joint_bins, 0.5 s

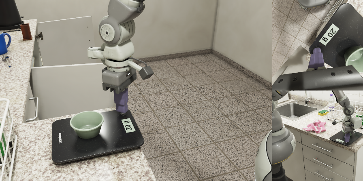R joints 4 49 0 102 -1 29 -3, 525 -36 40, 0 0 -100, 0 100 0, 0. Torso joints 273. Camera 197 478 428, 42 -77 -48, -88 -47 -2

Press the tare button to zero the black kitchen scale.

129 87 129 146 129 152 127 206 128
